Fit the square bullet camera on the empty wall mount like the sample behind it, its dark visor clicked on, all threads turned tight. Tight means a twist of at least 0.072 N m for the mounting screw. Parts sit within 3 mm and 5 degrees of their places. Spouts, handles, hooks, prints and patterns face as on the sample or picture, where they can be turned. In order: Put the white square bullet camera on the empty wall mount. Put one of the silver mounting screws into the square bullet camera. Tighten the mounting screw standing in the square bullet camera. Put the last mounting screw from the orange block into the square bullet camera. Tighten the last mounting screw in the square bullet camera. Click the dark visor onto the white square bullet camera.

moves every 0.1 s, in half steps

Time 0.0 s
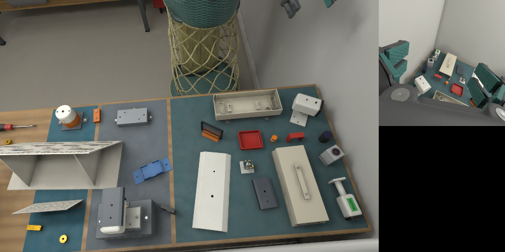C562 R580619408530534411405499468112e460543432

hold
R502504498502500502500
R506512494504498506500
R513528485511496513500
R520546475518494521495
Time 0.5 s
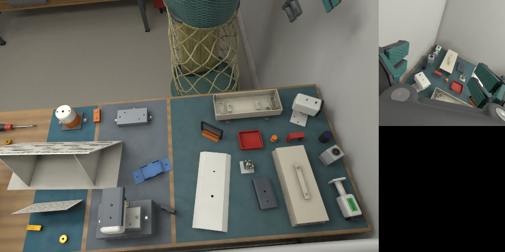C562 R582623406529541414406495466109e461544430

R528564464526490530500
R533582458533484538497
R537592455537478539500
R537596455541476539497
R535596455543474539500
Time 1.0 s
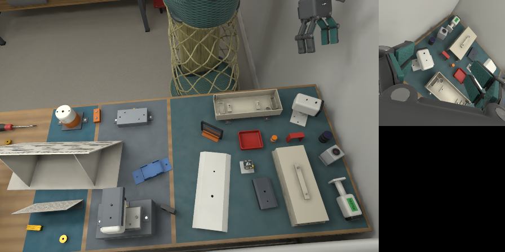C562 R591644395522571434417478449100e468556418

R535596457543472537497e531588434
R533598460544470533500
R531602460544468531500
R527602462544466527500
R526600468544466523500
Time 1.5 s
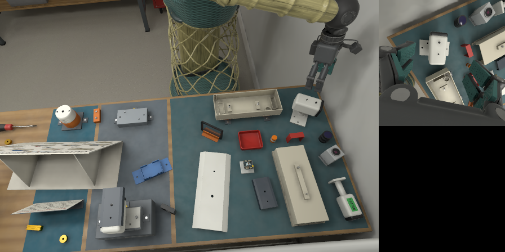C562 R600670384509596474442484420097e478584402

R520592475537472517500
R513580483529478512500
R507558491519484507500
R504536498510492503500
R500518500504496502500
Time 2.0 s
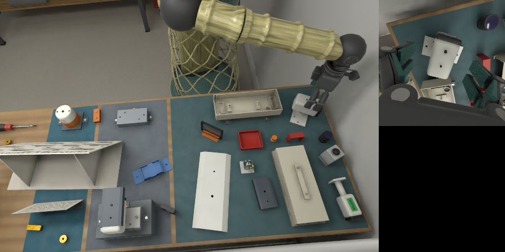C562 R603689380500600500459500409097e487605395

hold
R500500500
hold
R500498500500500500497
R500504500
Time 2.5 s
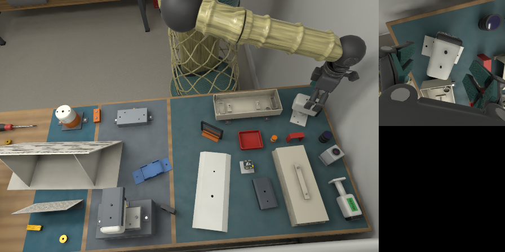C562 R603690380500600500460500408094e487605395

R498510500500500500490
R496522500
R494534498498500500494
R494540496
R496538498
